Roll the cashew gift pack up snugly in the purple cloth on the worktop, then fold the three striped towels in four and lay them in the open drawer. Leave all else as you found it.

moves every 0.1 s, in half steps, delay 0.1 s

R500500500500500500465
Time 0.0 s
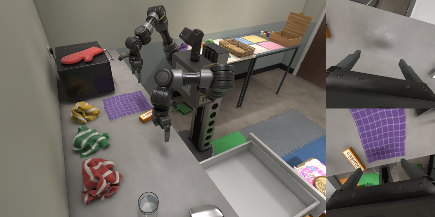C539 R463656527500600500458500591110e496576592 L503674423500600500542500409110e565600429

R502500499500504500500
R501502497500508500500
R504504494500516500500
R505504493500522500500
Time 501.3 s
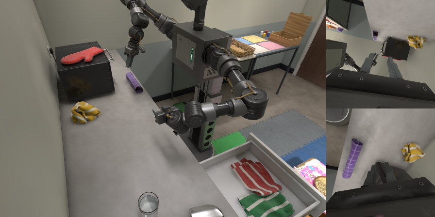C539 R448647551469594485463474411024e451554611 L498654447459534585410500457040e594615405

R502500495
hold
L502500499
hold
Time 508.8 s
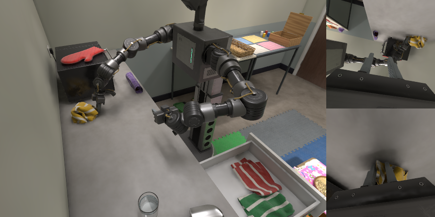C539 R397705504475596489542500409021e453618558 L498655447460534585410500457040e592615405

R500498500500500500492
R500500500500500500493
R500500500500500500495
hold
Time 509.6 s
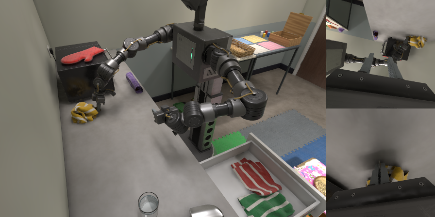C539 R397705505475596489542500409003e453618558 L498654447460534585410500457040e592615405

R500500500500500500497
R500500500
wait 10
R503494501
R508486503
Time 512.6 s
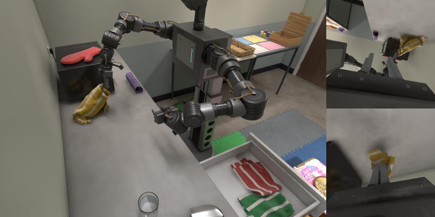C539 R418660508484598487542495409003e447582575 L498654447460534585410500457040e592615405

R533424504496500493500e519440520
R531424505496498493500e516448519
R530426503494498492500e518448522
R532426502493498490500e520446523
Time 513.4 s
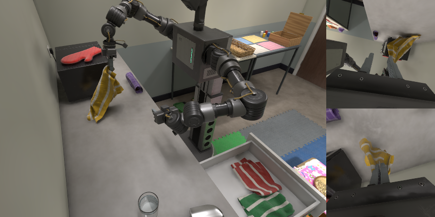C539 R431631509495598480542484411003e454561583 L498654447460534585410500457040e592615405

R531426500492500488500e525454519
R531426500493500490500e527458518
R532426502493498490500
R532424502493498490500
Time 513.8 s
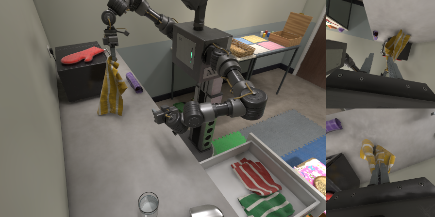C539 R437616509502597475541476412003e459553586 L498654447460534585410500457040e592615405

R530424503493498490500
R532426502493498490500e530464512
R534426501494498492500e537462511
R535426503495500494500e536464509
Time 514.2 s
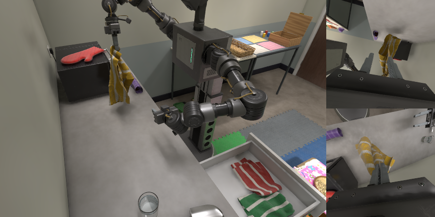C539 R443601509509595470540469414003e464546589 L498655447460534585410500457040e592615405

R537426502495500494500e536468505
R534426501494498492500e537470502
R530434501495498494500
R526442503495498494500
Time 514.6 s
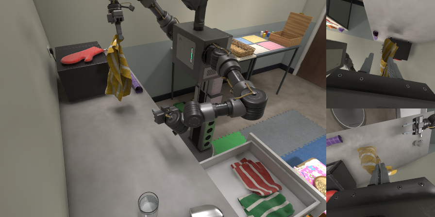C539 R450586509513593467539464415003e471539590 L498654447460534585410500457040e592615405

R523452502
R519460502496500497500
R513470500496500497500
R510478502
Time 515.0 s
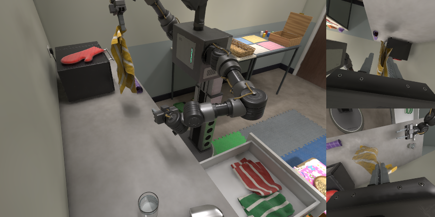C539 R455576510516592464539461417003e477535589 L498654447460534585410500457040e592615405

hold
R503496501
hold
hold
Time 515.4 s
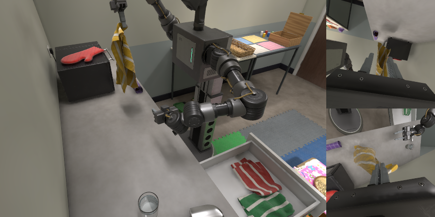C539 R456573510517591463538460417003e479534589 L498654447460534585410500457040e592615405

hold
hold
hold
hold
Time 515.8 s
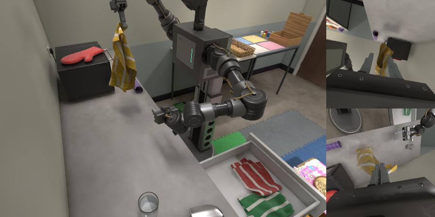C539 R457573510517591463538460417003e479534589 L498655447460534585410500457040e592615405

hold
hold
hold
hold
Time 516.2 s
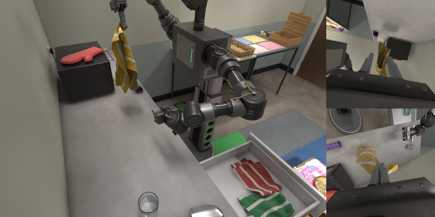C539 R457573510517591463538460417003e479534589 L498655447460534585410500457040e592615405

hold
hold
hold
hold
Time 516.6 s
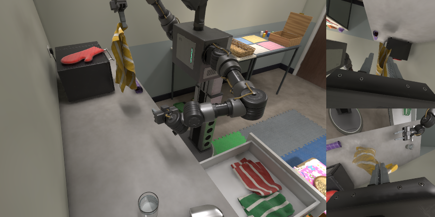C539 R457573510517591463538460417003e479534589 L498654447460534585410500457040e592615405

hold
hold
hold
hold
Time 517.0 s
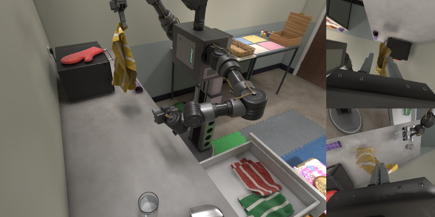C539 R457573510517591463538460417003e479534589 L498655447460534585410500457040e592615405

hold
hold
hold
hold
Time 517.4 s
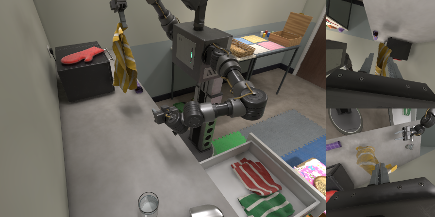C539 R457573510517591463538460417003e479534589 L498655447460534585410500457040e592615405

hold
hold
hold
hold
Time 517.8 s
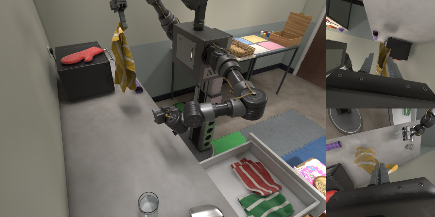C539 R457573510517591463538460417003e479534589 L498655447460534585410500457040e592615405

hold
hold
hold
hold
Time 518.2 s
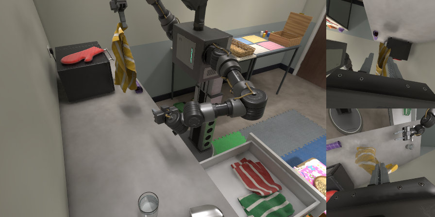C539 R457573510517591463538460417003e479534589 L498655447460534585410500457040e592615405

hold
hold
hold
hold
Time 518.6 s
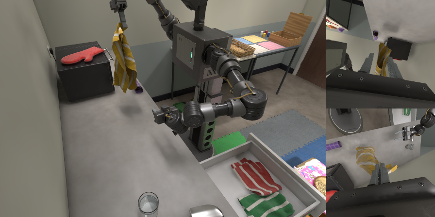C539 R457573510517591463538460417003e479534589 L498655447460534585410500457040e592615405

hold
hold
hold
hold
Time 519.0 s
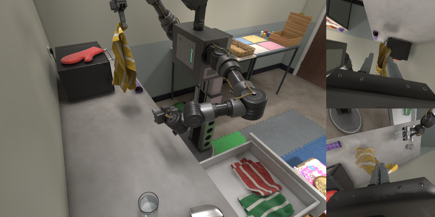C539 R457573510517591463538460417003e479534589 L498655447460534585410500457040e592615405

hold
hold
hold
hold
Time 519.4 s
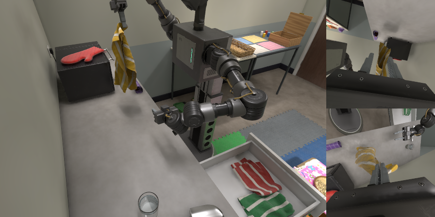C539 R457573510517591463538460417003e479534589 L498655447460534585410500457040e592615405

hold
L499500503500500500496
L495500507500498500500
L487502515501494502500
L477502527504490503500
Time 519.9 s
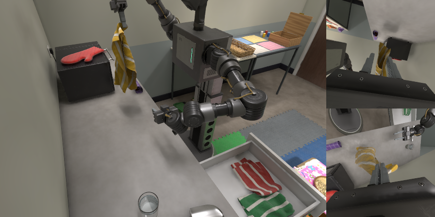C539 R457573510517591463538460417003e479534589 L497655448459534585410500456036e592615405

L471504537504488503500
L463502547506484504500
L458504554507480505500
L455504558507480505500
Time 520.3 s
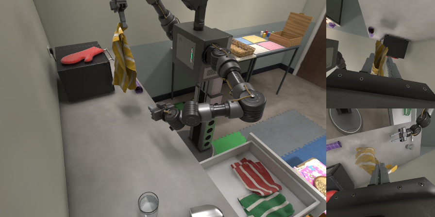C539 R457573510517591463538460417003e479534589 L491655456451530582414500448036e592618405

L455504558507480505500
L452504557507478505500
L452504557507478505500
L454506556505480506500
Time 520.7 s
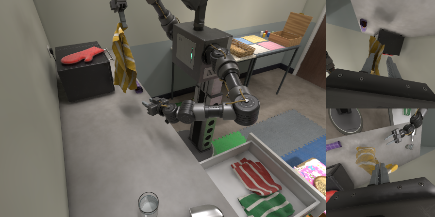C539 R457573510517591463538460417003e479534589 L481656467438524575423500437036e588623405

L454508556504480507500e457524503
L454508556499482512500
L453508554495486516500
L452510553493486517500
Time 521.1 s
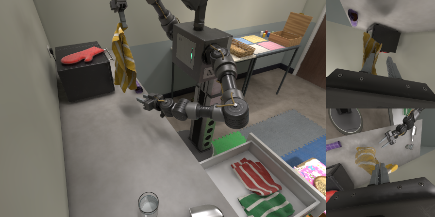C539 R457573510517591463538460417003e479534589 L472658478428519567431496427036e580628406

L451510553494486519500
L451510553494486519500
L451510551495488516500
L455508544496492511500
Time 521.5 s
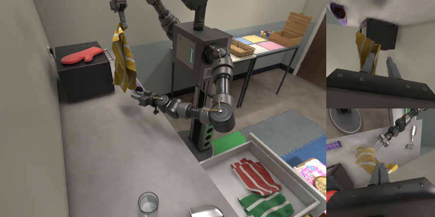C539 R457573510517591463538460417003e479534589 L463659487421513560438486423036e569637409

L460506536
L469504524
R500500500 L477502516
hold
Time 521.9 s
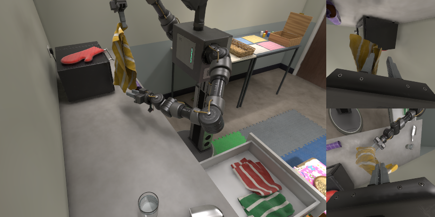C539 R456573510517591463538460417003e479534589 L455661495419510557442482421036e559644414

L496500504
hold
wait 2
L496500502
L494502505
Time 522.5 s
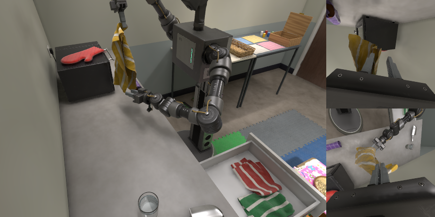C539 R456573510517591463538460417003e479534589 L454661496419510557442482421036e557644414

L489502510e484498503
L486504512
L479506517
L477510520
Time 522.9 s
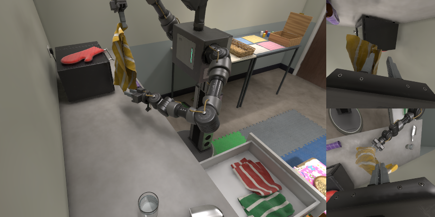C539 R456573510517591463538460417003e479534589 L451662498419510557442482421036e554644415

L475508521
L477508520
L480506519
L483506515
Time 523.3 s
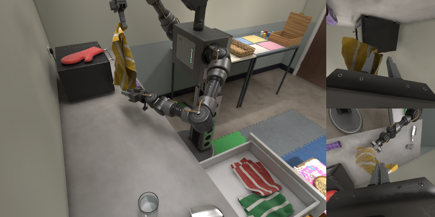C539 R456573510517591463538460417003e479534589 L446663502419510557442482421036e549647418

L487504513
L491504509
L496502504
hold
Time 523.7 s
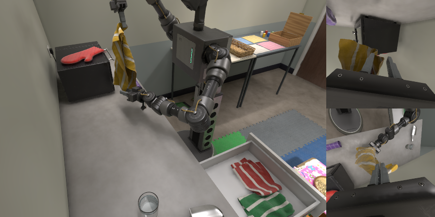C539 R456573510517591463538460417003e479534589 L444664504419510557442482421036e546648420

hold
hold
L500500500498500501492
hold
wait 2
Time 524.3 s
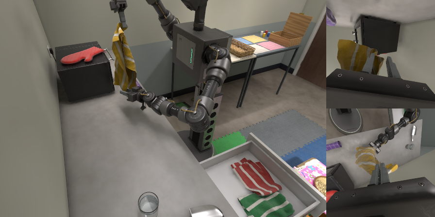C539 R456573510517591463538460417003e479534589 L444664504419510557442481421034e545648421

L500500500500500500492
hold
L500500500500500500492
hold
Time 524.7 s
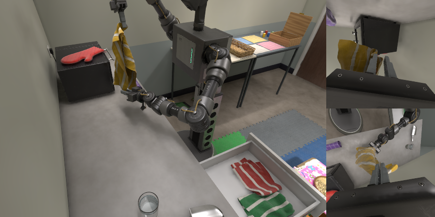C539 R456573510517591463538460417003e479534589 L444664504419510557442481421013e545648421

L501500502500500500496
hold
L501498502500500500497
L500498500
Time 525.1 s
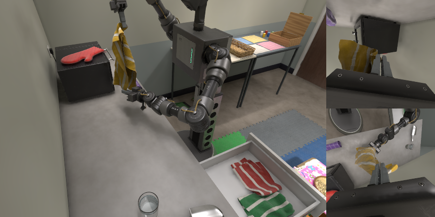C539 R456573510517591463538460417003e479534589 L444664504419510557442481421002e545648421

hold
hold
hold
hold
hold
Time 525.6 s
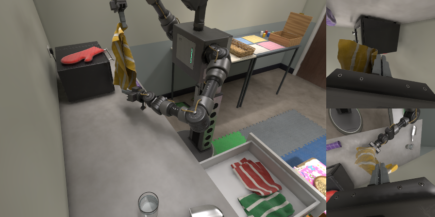C539 R456573510517591463538460417003e479534589 L444664504419510557442481421002e545648421

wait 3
R500502504499502498500 L504494496501502497500
R500504509 L512488488499504494500
R501508515500506496500 L517480480497506490500
R503510519500508496500 L523472473496510488500
R503512523500510496500e476502541 L529464468497514486500
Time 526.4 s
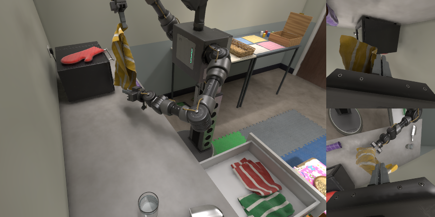C539 R456574511517591463536459416003e477535591 L445662502420514559440483422002e547644418

R504514527502512495500 L533458459498514483500
R504516531501514493500 L537454457497516481500e531422469
R504516531501514493500 L539454456497516479500e530424474
R503516530501514493500e476508547 L537454457495516480500e531428478
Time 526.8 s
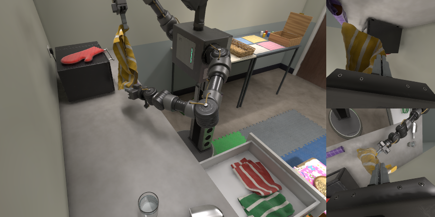C539 R457577516518591462528458413003e472536599 L452654494428523566431488428002e553631412

R503518530501514493500e480508546 L537456457495516480500e531436482
R504518527501514493500 L537452457496516482500e529438486
R504520527501512493500 L536450460494514483500
R503526523500514491500 L531446464492512484500
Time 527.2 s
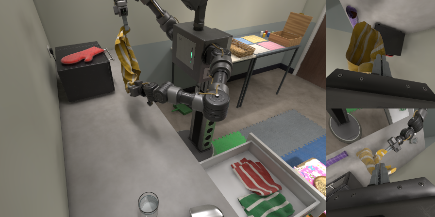C539 R458581522518590461517458411003e467539608 L459645486439534572423496436002e559618408

R503530521500514491500 L528442471488512486500
R504532518498512492500 L526438476488510488500
R506532517498512492500 L524436477487510491500
R505534515498512492500 L524436477485508492500
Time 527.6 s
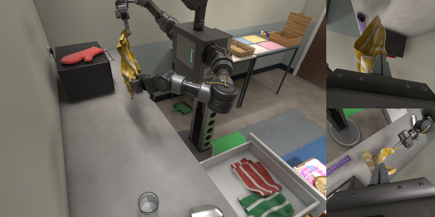C539 R458586526519589459507457410003e460544615 L465634479448544573418499443002e562607407

R507534514500512491500 L524436477485510492500
R507536514500512491500 L525436479484510490500
R505536515500512491500 L524436477484508490500
R503536516498514492500 L524434477485508492500
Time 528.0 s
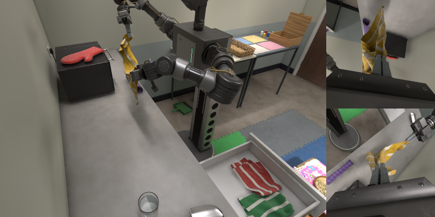C539 R460593529521588457497457410003e454551621 L470621474456554571415499448002e563596408

R505534515498514492500 L525434479487510491500e499434516
R505534515498512492500 L525436479486510489500
R505532515500512491500 L525438479484508490500
R504532513501512493500 L521442479488508493500
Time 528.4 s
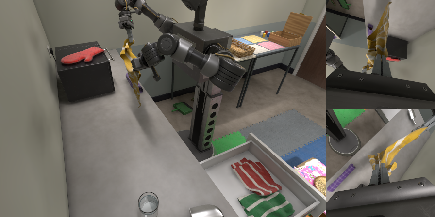C539 R461600532522586454486456411003e450557626 L475608470464564568412499453002e563583411

R504526512499510494500 L518452482488506495500
R504520507498506496500 L513466487491506495500
R503514505498504496500 L511476490494504496500
L504488496496502497500
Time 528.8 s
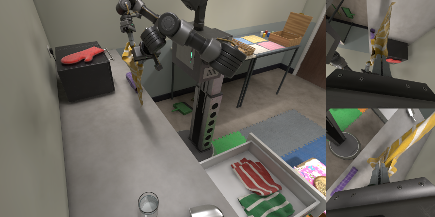C539 R461606534522585452479456413003e447562630 L479599466469571564410499457002e562573415

R500502500502502499500
L500500500
hold
hold
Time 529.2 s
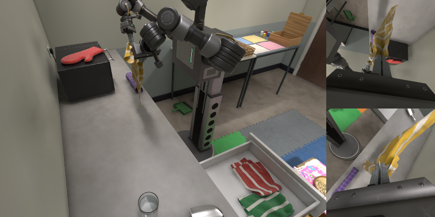C539 R461607534522585452477457413003e446563630 L479597465471572563409500458002e561570417

hold
hold
hold
hold
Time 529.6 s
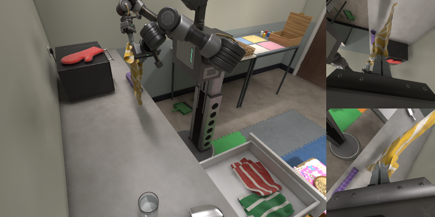C539 R462607534522585452477457413003e447563630 L480597466471572563409500458002e561570417

hold
hold
hold
hold
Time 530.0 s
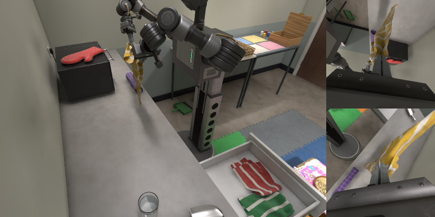C539 R462607534522585452477457413003e447563630 L480597465471572563409500458002e561570417

hold
hold
hold
hold
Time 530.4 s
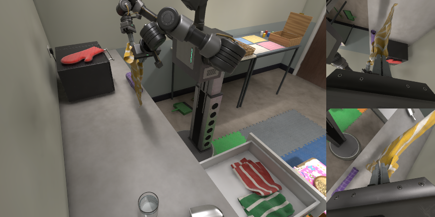C539 R462607534522585452477457413003e447563630 L480597465471572563409500458002e561570417

hold
hold
hold
hold
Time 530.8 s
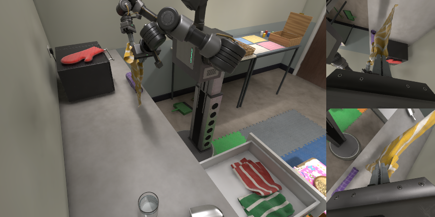C539 R462607534522585452477457413003e447563630 L480597465471572563409500458002e561570417

hold
hold
hold
hold
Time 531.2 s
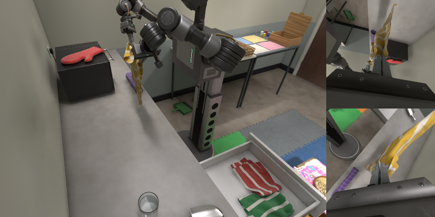C539 R462607534522585452477457413003e447563630 L480597465471572563409500458002e561570417

hold
hold
hold
hold
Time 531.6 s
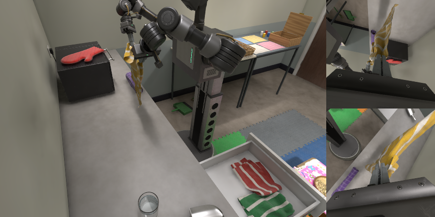C539 R462607534522585452477457413003e447563630 L480597465471572563409500458002e561570417

hold
hold
hold
hold
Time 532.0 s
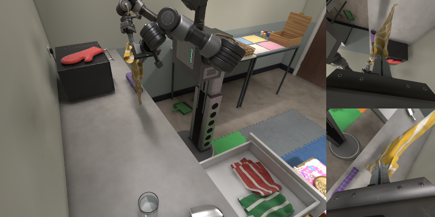C539 R462607534522585452477457413003e447563630 L480597465471572563409500458002e561570417

hold
hold
hold
R500500500500500500537
hold
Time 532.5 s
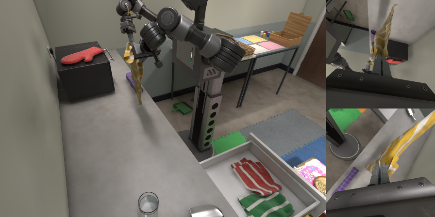C539 R462607534522585452477457413003e447563630 L480597465471572563409500458002e561570417

hold
hold
hold
hold
